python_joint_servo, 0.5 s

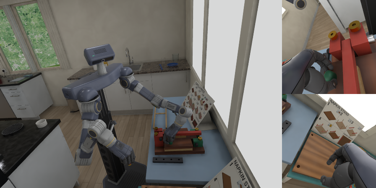R joints 73 45 -41 115 55 -105 -7, 414 -359 242, 0 0 -100, 99 17 0, 18, tips 15 24 125, 16 69 125, 7 44 74, -10 40 66, -22 39 59. L joints 0 59 -41 43 71 -103 -100, 508 5 94, 0 0 -100, 67 74 0, 25, tips 18 -29 124, 24 -68 125, 6 -71 125, -10 -40 64, -21 -39 57. Torso joints 659. Base. Camera 820 -789 887, -48 76 -43, 87 47 -13
right.servo_j([1.277, 0.787, -0.716, 2.012, 0.952, -1.831, -0.113])
right.gripper.move(0.018)
right.move_thumb(0.015, 0.024, 0.125)
right.move_index(0.016, 0.069, 0.125)
right.move_middle(0.007, 0.044, 0.074)
right.move_ring(-0.010, 0.040, 0.066)
right.move_little(-0.022, 0.039, 0.059)
left.servo_j([0.003, 1.037, -0.717, 0.753, 1.240, -1.790, -1.750])
left.gripper.move(0.025)
left.move_thumb(0.018, -0.029, 0.124)
left.move_index(0.024, -0.068, 0.125)
left.move_middle(0.006, -0.071, 0.125)
left.move_ring(-0.010, -0.040, 0.064)
left.move_little(-0.021, -0.039, 0.057)
torso.move(0.659)
base.move(0.000, 0.000, 0.000)

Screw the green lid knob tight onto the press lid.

right.servo_j([1.276, 0.791, -0.713, 2.013, 0.956, -1.834, -0.110])
right.move_thumb(0.015, 0.023, 0.125)
right.move_little(-0.021, 0.039, 0.059)
left.servo_j([0.149, 0.850, -0.694, 1.109, 1.136, -1.600, -1.237])
left.gripper.move(0.022)
left.move_thumb(0.017, -0.031, 0.123)
left.move_middle(0.006, -0.068, 0.125)
torso.move(0.658)
